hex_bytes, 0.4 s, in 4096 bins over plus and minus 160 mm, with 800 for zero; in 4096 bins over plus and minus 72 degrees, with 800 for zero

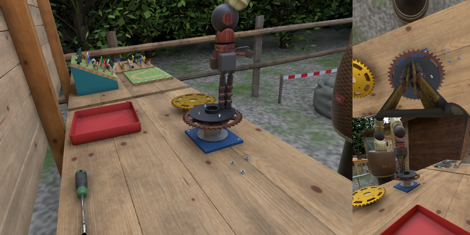R 146 309 774, 0 100 0, 8 0 -100, 7. Base. Camera 435, -3 41 91, 100 8 0

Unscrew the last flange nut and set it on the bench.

7FA7F98067F7802613FFF800800800
